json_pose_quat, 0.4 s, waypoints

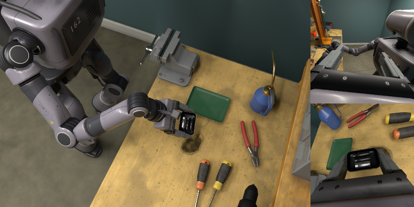R 619 -175 981, 69 31 -66, 24 -95 -20, 77. L 375 151 1290, -29 -96 -7, -95 29 -6, 94. Camera 690 -606 1901, -19 44 -88, 92 40 0
{"right": {"position": [0.619, -0.175, 0.981], "rotation": [0.143, -0.907, -0.070, -0.389], "gripper": 0.077}, "left": {"position": [0.375, 0.151, 1.290], "rotation": [0.534, 0.418, -0.601, 0.424], "gripper": 0.094}}

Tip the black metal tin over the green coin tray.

{"right": {"position": [0.647, -0.082, 0.976], "rotation": [0.226, -0.910, -0.046, -0.345], "gripper": 0.071}}
